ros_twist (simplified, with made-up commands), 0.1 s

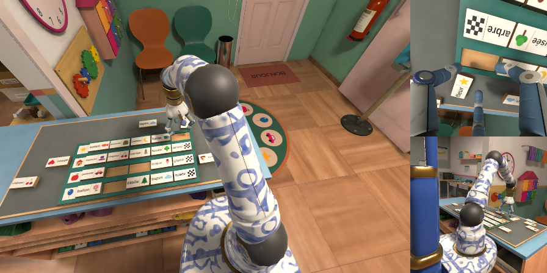R 545 159 73, 1 2 -100, 30 96 2, 65, tips 0 -41 147, 35 20 146, -35 20 146. Base. Camera 14 138 663, 61 -11 -79, -18 -98 0

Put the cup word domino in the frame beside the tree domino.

twist: {linear: {x: 0.166, y: -0.129, z: 0.000}, angular: {x: 0.02, y: 0.02, z: -1.35}}
gripper: {position: 0.065}
thumb: {thumb_x: 0.000, thumb_y: 0.000, thumb_z: 0.000}
index: {index_x: 0.000, index_y: 0.000, index_z: 0.000}
middle: {middle_x: 0.000, middle_y: 0.000, middle_z: 0.000}
cmd_vel: {linear: {x: 0.000, y: 0.000}, angular: {z: 0.00}}
